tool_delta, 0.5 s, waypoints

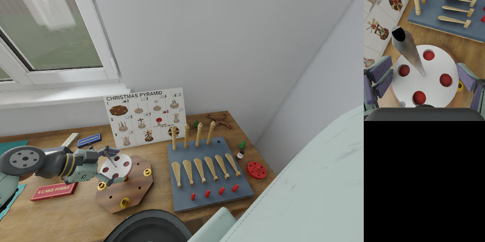R -247 454 230, 54 75 37, 51 6 -86, 112. Base. Head -35 43. Camera 597, 0 68 73, 100 0 0

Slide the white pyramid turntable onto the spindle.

R458504548501499500490 B500500500
